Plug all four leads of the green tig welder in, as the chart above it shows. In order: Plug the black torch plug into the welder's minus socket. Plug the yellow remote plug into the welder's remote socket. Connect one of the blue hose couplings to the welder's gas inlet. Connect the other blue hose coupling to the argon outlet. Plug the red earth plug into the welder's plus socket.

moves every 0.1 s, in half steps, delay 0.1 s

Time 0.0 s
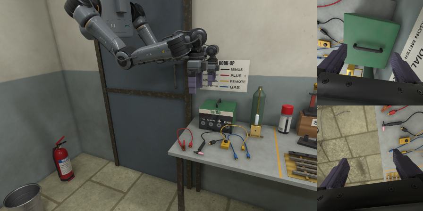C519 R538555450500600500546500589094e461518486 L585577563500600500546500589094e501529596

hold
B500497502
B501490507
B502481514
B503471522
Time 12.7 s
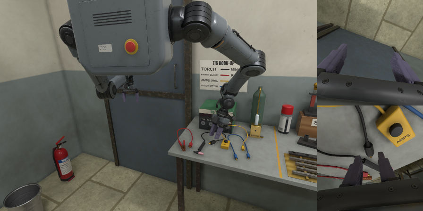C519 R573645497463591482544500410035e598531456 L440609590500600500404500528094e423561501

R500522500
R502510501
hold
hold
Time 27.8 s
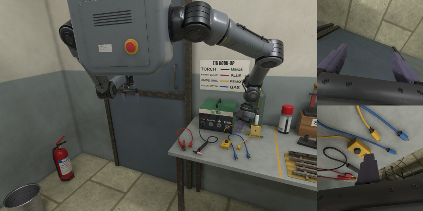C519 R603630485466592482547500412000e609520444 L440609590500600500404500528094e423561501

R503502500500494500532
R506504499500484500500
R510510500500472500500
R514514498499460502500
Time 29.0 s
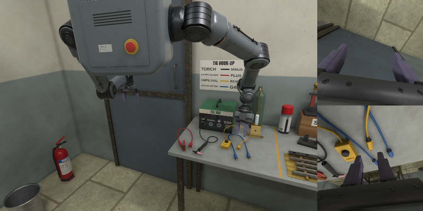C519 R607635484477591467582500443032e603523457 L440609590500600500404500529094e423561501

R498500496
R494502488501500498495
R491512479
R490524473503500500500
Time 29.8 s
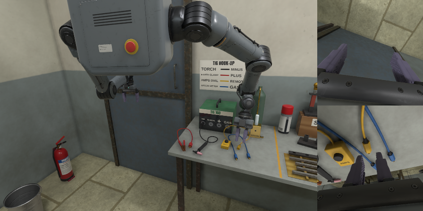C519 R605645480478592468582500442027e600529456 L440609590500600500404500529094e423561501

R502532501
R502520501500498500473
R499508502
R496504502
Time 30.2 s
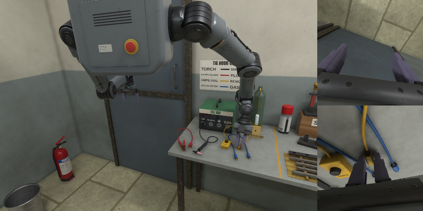C519 R605651480478592468582500443016e596532459 L440609590500600500404500529094e423561501

hold
hold
hold
R500504500499500502510
R503504500498500503507
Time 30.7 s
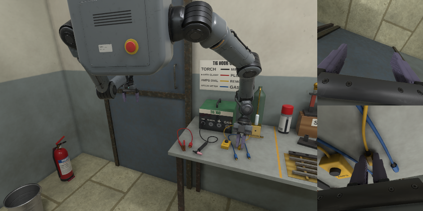C519 R605651480478592468582499443016e595533460 L440609589500600500404500529094e423561501

hold
R503504500500500500492
R503506500500500500492
R498502499500500500480
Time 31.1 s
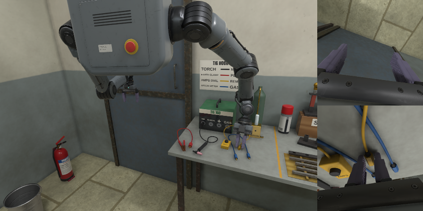C519 R606652480477591466582500443017e593534462 L440609589500600500404500529094e423561501

hold
hold
hold
hold
hold
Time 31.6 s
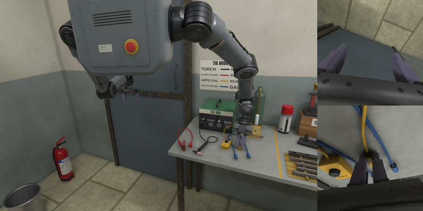C519 R606652480477591467582500443016e594534461 L440609590500600500404500529094e423561501

hold
R500490500500502500500
R499476502500504500500
R498452506500514500500
R492434511500526500500
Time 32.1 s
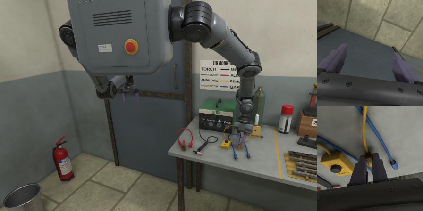C519 R605646480476591468579500439016e599530457 L440609590500600500404500529094e423561501

R485430517500546500500
R479436522500564500500
R475450524500574503500
R474464523500576503500
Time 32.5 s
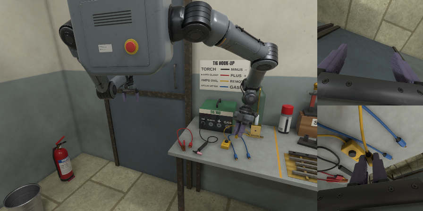C519 R601633485464592481546500411016e608522444 L440609590500600500404500529094e423561501

R471474523500576500500
R469482522500578500500
R469488522502578501500
R468490524502578501500
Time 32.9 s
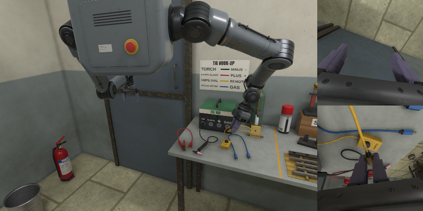C519 R595628490460592504489500401016e612519429 L440609590500600500404500529094e423561501

R464494526500578500500
R461498526500578500500e505484456
R460498528502578501500
R460500531502578501500
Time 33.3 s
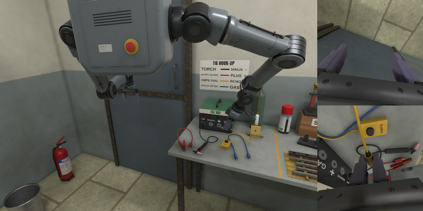C519 R587627496469591526436500423016e613516419 L440609590500600500404500528094e423561501

R459502532500578500500
R455502534500578500500
R455504539500578500500
R455506542500578500500
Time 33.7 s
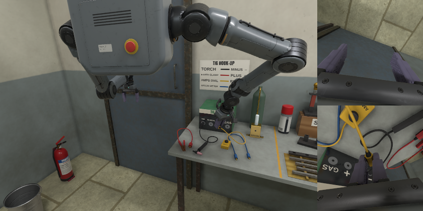C519 R577627503489591539404500472016e610522418 L440609589500600500404500529094e423561501

R456508547500576500500
R460512548500574500500e463568540
R467518545500568500500
R478520541500556500500
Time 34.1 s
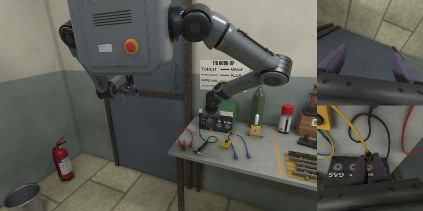C519 R569630514511591539404500527016e602536426 L440609590500600500404500528094e423561501

R488518531500538500500
R496516519498522499500
hold
R502502501500502500500
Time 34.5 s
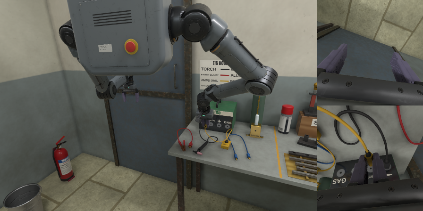C519 R567633518518592536411500545016e596544430 L440609590500600500404500529094e423561501

hold
hold
R504500508
R511500515500502500500
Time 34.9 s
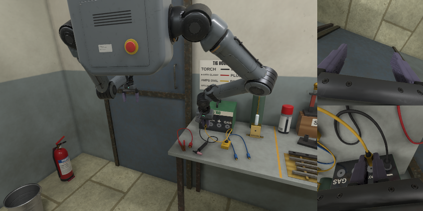C519 R567634519518591536411500545016e596544430 L440609589500600500404500529094e423561501

R521500525
R525502533501502498500
R529504536501502498500
R527506534500504500500
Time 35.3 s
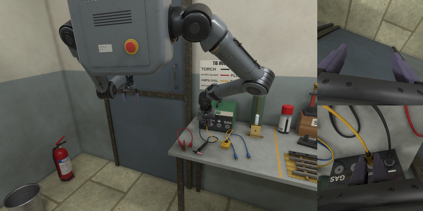C519 R573634525520591536412500547016e595544434 L440609590500600500404500529094e423561501

R523516529
R516526522
R509530514
R506526509
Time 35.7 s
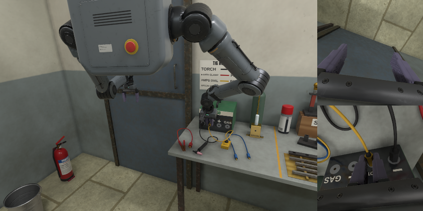C519 R577639530520591536412500548016e593546438 L440609590500600500404500529094e423561501

R506514509
R506504512e499498512
R507498515503500500500e501496513
R511496518
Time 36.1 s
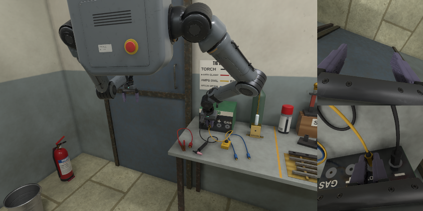C519 R577641532519591536412500548016e592546440 L440609589500600500404500529094e423561501

R517492527505502496500
R521490535508502496500
R523488539508502496500
R521484535509502494500
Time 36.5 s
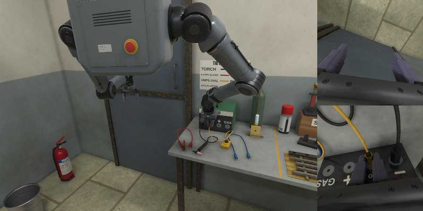C519 R578641534520591537412500547016e592546442 L439610589500600500404500529094e423561501

R523484536
hold
R523484536
hold
R521484535
R517488527507502497500
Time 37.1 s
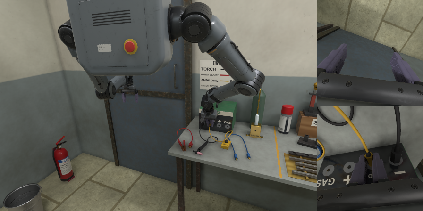C519 R578641534521591536412501547016e591546442 L439610588500600500404500529094e423561501

R511492515506502499500
R505496506503502500500
R500498497500502500500
R498500496
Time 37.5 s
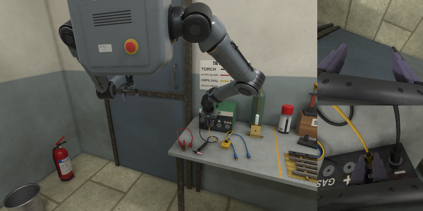C519 R578641534520591536412500548016e591547441 L440609590500600500404500528094e423561501

R498500496500500500500
hold
hold
R498500499500500500500
hold
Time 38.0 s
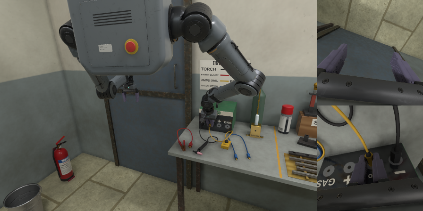C519 R578641534520591537412500548016e591547441 L440609590500600500404500529094e423561501

hold
R500500497
R500500500
hold
hold
hold
R500500500500500500514
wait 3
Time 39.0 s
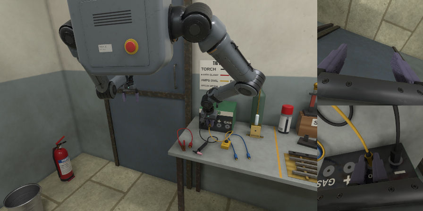C519 R578641534520591537412500548016e591547441 L440609590500600500404500529094e423561501

hold
hold
R500498497
R497488490
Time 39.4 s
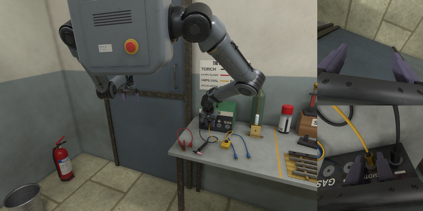C519 R578641534520591537412500548030e591547441 L440609590500600500404500529094e423561501

R495476479499496502500
R494460461499484502500
R495452442500468500500
R504456424500448500500
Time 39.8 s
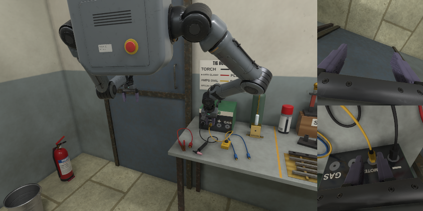C519 R577633526515591539407500537030e598541433 L440609590500600500404500529094e423561501

R510466411500430500500
R517476411500420500500
R523484418499414502500
R526490427499412502500
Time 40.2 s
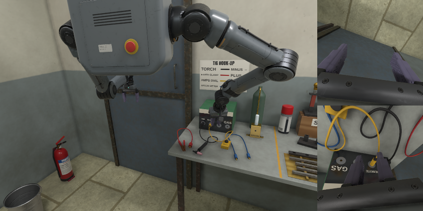C519 R580627507492591540402500480030e610524419 L440609589500600500404500529094e423561501

R528492431500414500500
R527496436500414500500
R528498441500412500500
R527500446500412500500
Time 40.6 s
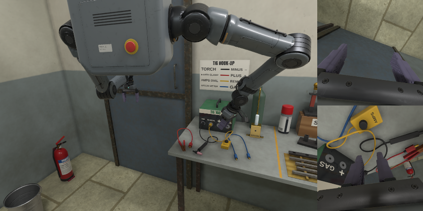C519 R586626493469591527435500424030e613515416 L440609589500600500404500529094e423561501

R525502449500412500500
R521506451500410500500
R520508452498410499500e498510548
R517510456498410499500
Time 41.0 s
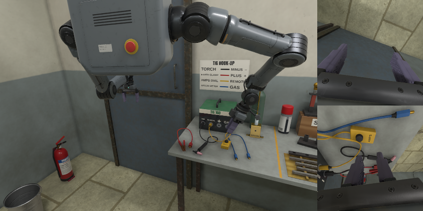C519 R591627481459591502497500400030e613516423 L440609589500600500404500529094e423561501

R515510459500410500500
R509514457500410500500
R508518459498410499500
R505520459498410499500
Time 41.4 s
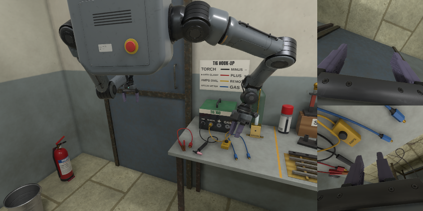C519 R593629473465591479553501415030e612518431 L440609589500600500404500529094e423561501

R503522462500414500500
R501522468500424500500
R499518477500438500500
R498512489501458498500
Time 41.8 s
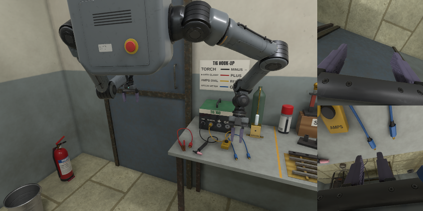C519 R594634465486591462594500466030e609522438 L440609589500600500404500529094e423561501

R499508494501474498500
R498506499500488500500
hold
hold
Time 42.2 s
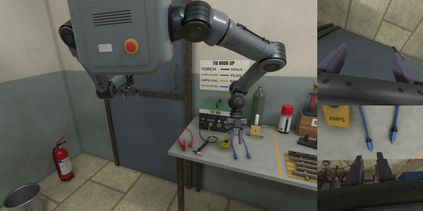C519 R593635465491591461597500477030e609522440 L440609590500600500404500529094e423561501

hold
R500504497
R499510492
R498520486
R496532485
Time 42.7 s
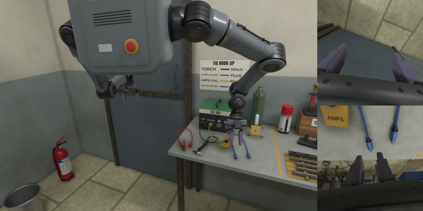C519 R593638463491591460597500477030e608523439 L440609590500600500404500529094e423561501

R496542485
R496550485
R498548489
R500540493
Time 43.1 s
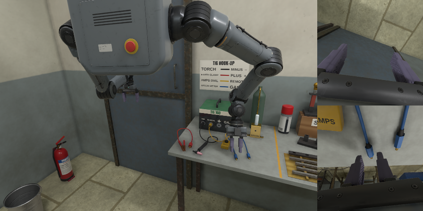C519 R592648460490591460597500477030e605529440 L440609589500600500404500529094e423561501

R501526498
R500516500
hold
hold
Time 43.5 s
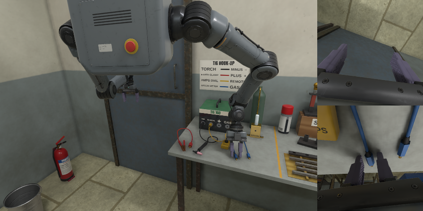C519 R592652460491591460597500477030e604531441 L440609590500600500404500529094e423561501

R500500500500500500470
hold
R500500500
hold
hold
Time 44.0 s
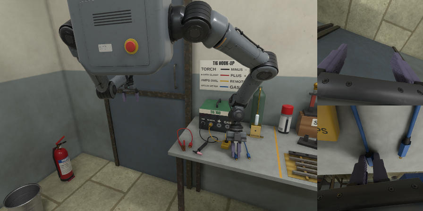C519 R592652460490591460597500477015e604531441 L440609590500600500404500529094e423561501

hold
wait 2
R500488500
R499474504
R494456518500506500500
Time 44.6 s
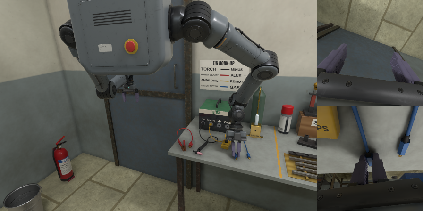C519 R592649460491591461597500477015e605529441 L440609589500600500404500529094e423561501

R486442537500512500500
R481436558500524500500
R473440574500538500500
R472450579500552500500
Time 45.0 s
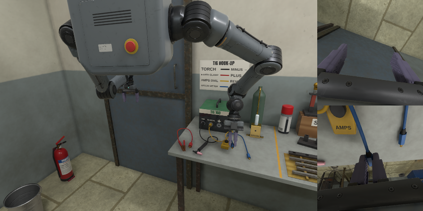C519 R588636471484592463591500460015e607525442 L440609589500600500404500529094e423561501

R473462574499562502500e500490520
R476474564499570502500e506484512
R480480555500574500500e509486491
R484484543500576500500
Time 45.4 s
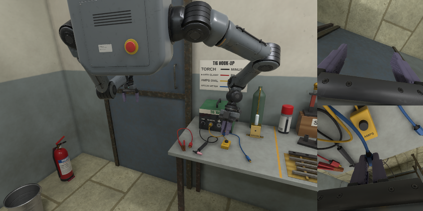C519 R583629486467591476560500420015e608523444 L440609590500600500404500529094e423561501

R487488535500576500500
R490494530500578500500
R492494529500578500500
R494496523501578498500
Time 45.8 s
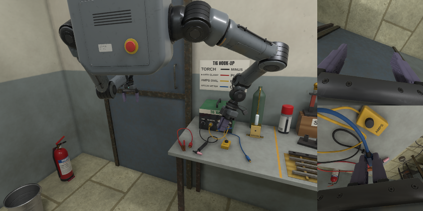C519 R580627493459591497505499400015e610522434 L440609589500600500404500529094e423561501

R496498519501578498500
R498498516502578501500
R501498516502578501500
R505500514500578500500
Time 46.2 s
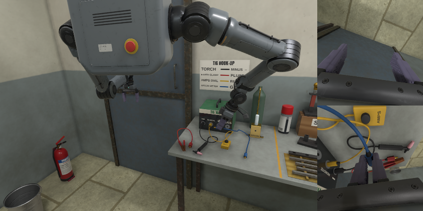C519 R580627497465591521449500414015e611519422 L440609590500600500404500529094e423561501

R507502510500578500500
R512502511500578500500
R515502511500578500500
R516504512500578500500
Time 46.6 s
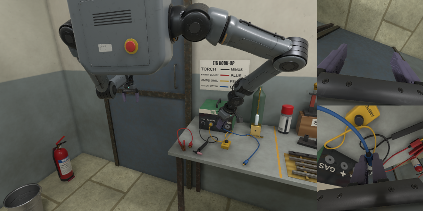C519 R582627499483591537410500457015e611519416 L440609589500600500404500529094e423561501

R519508511500578500500
R522510514500578500500
R524512515500576500500
R523514519501568498500
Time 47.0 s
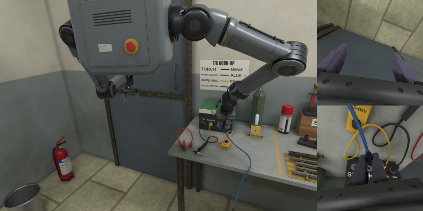C519 R587629502506591540401500515015e609524415 L440609589500600500404500529094e423561501

R520518520501556498500
R515518516500538500500
R509514511500522500500
R505508506500510500500e497508510
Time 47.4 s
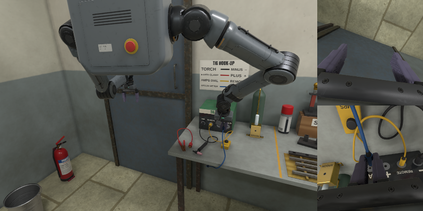C519 R591633506518591537411500545015e605531418 L440609590500600500404500529094e423561501

hold
hold
hold
hold
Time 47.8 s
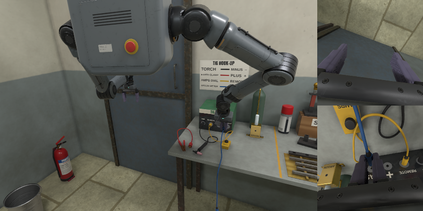C519 R591633506519591536411500546015e606531418 L440609589500600500404500529094e423561501

hold
hold
hold
hold
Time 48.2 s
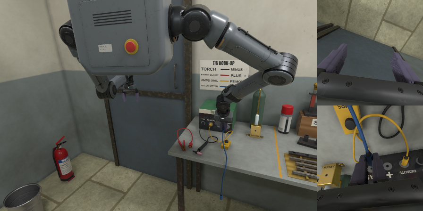C519 R591633506519591536411500546015e606531418 L440609589500600500404500529094e423561501

hold
hold
hold
R504500508
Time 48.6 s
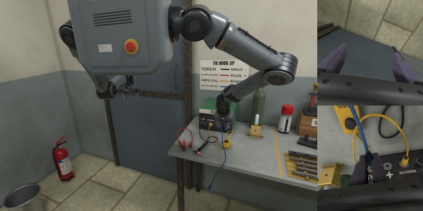C519 R591633506519591536411500546015e606531418 L440609590500600500404500529094e423561501

R511500515
R518500526
R525500533
R527504537500502500500
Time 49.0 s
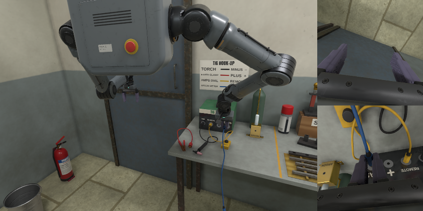C519 R595634511519591536411500546015e605532421 L440609589500600500404500529094e423561501

R527506537500502500500
R520516530
R516526522
R508530513
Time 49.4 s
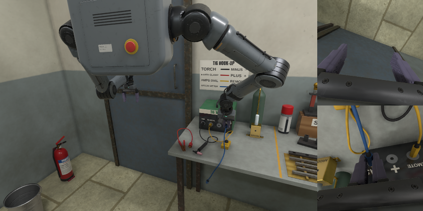C519 R600637517519591536411500546015e603536426 L440609590500600500404500529094e423561501

R505526511
R506514512
R508504513
R509498514
